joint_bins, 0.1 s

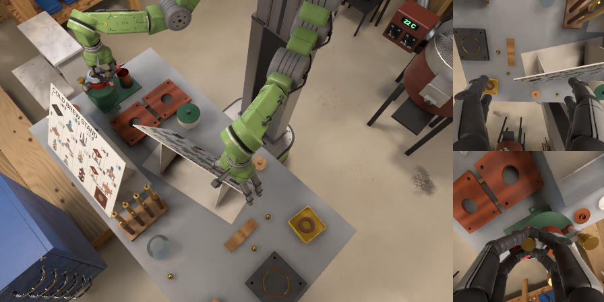R joints 18 15 14 80 126 140 137, 516 -340 176, 0 0 -100, 87 -49 0, 0, tips 19 -3 145, 18 6 146, -18 5 146, -18 -4 145. L joints 18 -9 84 38 120 148 -168, 503 331 314, 0 0 -100, 0 -100 0, 126, tips 18 74 147, 18 -74 147, -18 -74 147, -18 74 147. Torso joints 829. Base. Camera 764 528 1188, -32 -29 -90, -71 70 3

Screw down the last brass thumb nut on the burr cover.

128 128 128 128 128 128 131 0 127 121 136 128 135 140 128 136 141 128 120 141 128 128 128 128 128 128 128 255 128 128 128 128 128 128 128 128 128 128 128 128 128 128 128 128
